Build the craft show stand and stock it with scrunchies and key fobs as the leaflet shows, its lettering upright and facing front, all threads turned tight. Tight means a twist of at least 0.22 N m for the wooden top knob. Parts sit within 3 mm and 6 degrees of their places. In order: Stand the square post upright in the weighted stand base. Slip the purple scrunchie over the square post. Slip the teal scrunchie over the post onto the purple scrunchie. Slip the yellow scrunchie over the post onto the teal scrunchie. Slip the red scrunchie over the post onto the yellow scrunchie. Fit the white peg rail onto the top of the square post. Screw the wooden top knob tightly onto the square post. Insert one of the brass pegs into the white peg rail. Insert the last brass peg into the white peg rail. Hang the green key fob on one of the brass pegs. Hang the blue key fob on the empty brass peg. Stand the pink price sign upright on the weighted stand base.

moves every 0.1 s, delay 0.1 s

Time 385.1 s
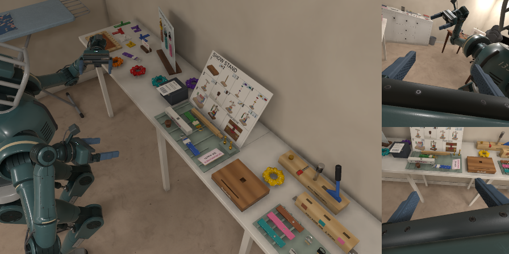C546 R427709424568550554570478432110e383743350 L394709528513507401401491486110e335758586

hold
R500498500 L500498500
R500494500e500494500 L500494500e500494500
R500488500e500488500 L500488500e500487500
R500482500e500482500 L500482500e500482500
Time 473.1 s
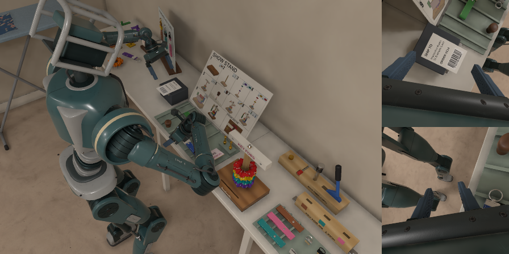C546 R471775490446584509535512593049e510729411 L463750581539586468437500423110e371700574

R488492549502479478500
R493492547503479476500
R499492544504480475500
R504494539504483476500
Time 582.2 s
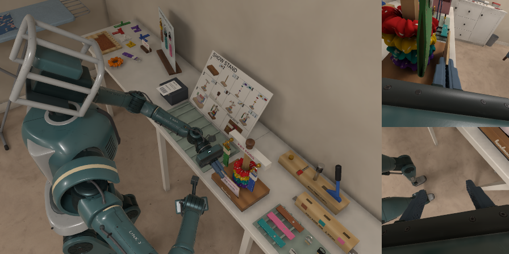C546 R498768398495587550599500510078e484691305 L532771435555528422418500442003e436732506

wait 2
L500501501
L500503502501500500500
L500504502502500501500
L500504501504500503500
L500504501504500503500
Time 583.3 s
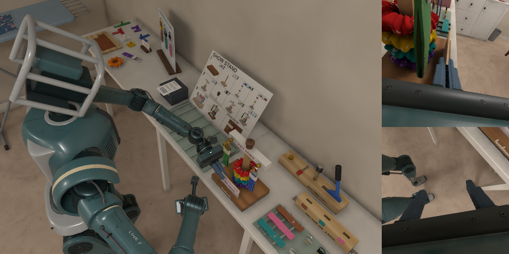C546 R498768398495587550599500510078e484691305 L532774434554534423418500442003e439730506

L500503502
hold
hold
L500502502501500500510
hold
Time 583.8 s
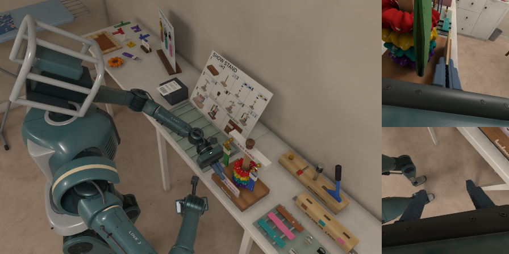C546 R498768398495587550599500510078e484691305 L532774434554534423418500442005e439730506

hold
hold
L498499502
L492497510
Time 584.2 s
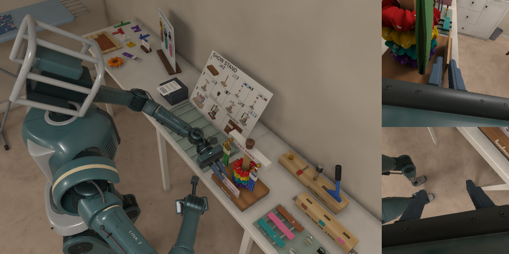C546 R498768398495587550599500510078e484691305 L532775435554535424419501442013e439729507

L486496516
L481495515
L478493510
L475491504
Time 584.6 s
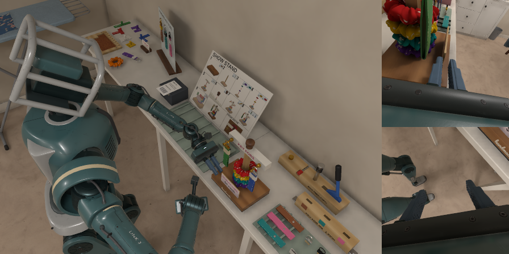C546 R498768398495587550599500510078e484691305 L524772441555535424419501442013e432727516

L474489499
L473486498
L471483499499500501537
L470477502
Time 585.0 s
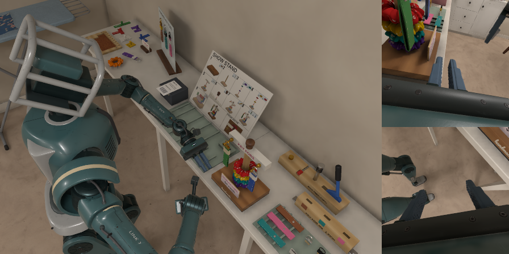C546 R498768398495587550599500510078e484691305 L512766441555535424419500442013e426721525

L470475504500501500500
L475478504
L482484503
L491492501
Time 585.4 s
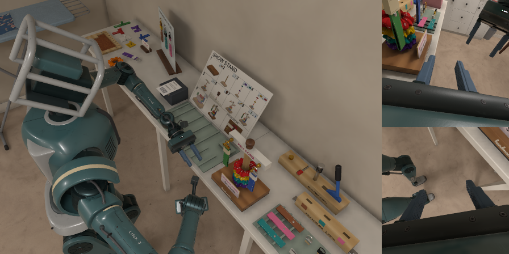C546 R498768398495587550599500510078e484691305 L501756443554535424419500442049e421711534

hold
hold
L500500500
hold
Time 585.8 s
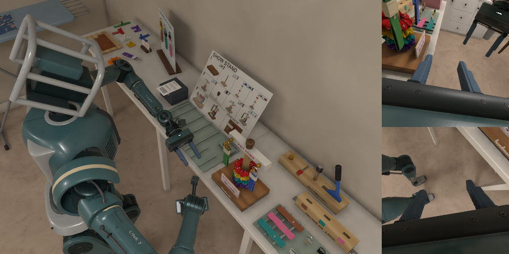C546 R498768398495587550599500510078e484691305 L501756443554535423418500442050e421711534

hold
hold
hold
hold
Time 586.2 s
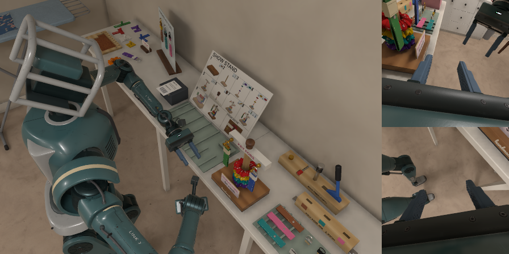C546 R498768398495587550599500510078e484691305 L500756443554535423418500442050e420711534

done
